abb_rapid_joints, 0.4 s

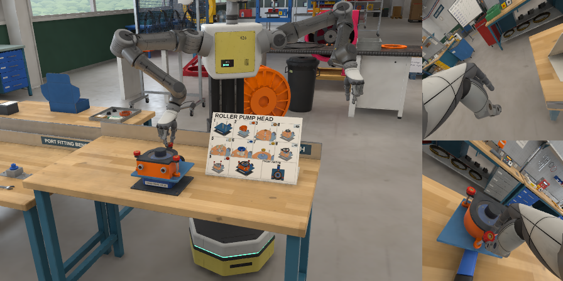R joints 71 78 -103 123 -144 72 -56, 470 -397 1012, 0 0 -100, 73 -68 0, 11, tips 15 31 134, 17 69 135, 7 48 68, -11 45 61. L joints 4 112 -36 131 40 -29 73, 485 476 1161, 0 0 -100, -100 0 0, 24, tips 14 -23 134, 16 -79 135, 7 -47 80, -11 -44 72. Torso joints 918. Base. Camera 2111 -485 1638, -92 16 -35, 18 98 -2
T_ROB_R: MoveAbsJ [71.3,78.3,-103.0,123.3,-144.2,72.0,-56.4], vmax, fine, tool0;
T_ROB_R: g_MoveTo 10.9;
T_ROB_R: Set_thumb [15.4,31.1,133.6];
T_ROB_R: Set_index [16.6,68.8,134.9];
T_ROB_R: Set_middle [7.3,47.6,68.5];
T_ROB_R: Set_ring [-10.7,45.0,61.3];
T_ROB_L: MoveAbsJ [3.6,111.6,-35.8,131.2,39.5,-28.6,73.2], vmax, fine, tool0;
T_ROB_L: g_MoveTo 24.3;
T_ROB_L: Set_thumb [13.9,-22.5,134.3];
T_ROB_L: Set_index [16.1,-79.0,135.5];
T_ROB_L: Set_middle [6.8,-47.0,79.9];
T_ROB_L: Set_ring [-10.8,-43.7,71.6];
Set_torso [918.1];
Set_base [0.0,0.0,0.0];

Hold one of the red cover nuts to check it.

T_ROB_R: MoveAbsJ [70.6,75.7,-100.7,121.2,-139.3,78.0,-49.8], vmax, fine, tool0;
T_ROB_R: g_MoveTo 0.0;
T_ROB_R: Set_thumb [19.4,63.0,120.7];
T_ROB_R: Set_index [22.2,37.7,121.3];
T_ROB_R: Set_middle [7.3,47.4,68.4];
T_ROB_R: Set_ring [-10.7,46.0,60.8];
T_ROB_L: MoveAbsJ [3.6,111.4,-35.8,131.1,39.7,-28.6,72.9], vmax, fine, tool0;
T_ROB_L: g_MoveTo 24.2;
T_ROB_L: Set_thumb [14.0,-22.6,134.9];
T_ROB_L: Set_index [16.6,-79.0,134.9];
T_ROB_L: Set_middle [6.8,-47.2,80.6];
Set_base [-0.1,0.0,0.0];
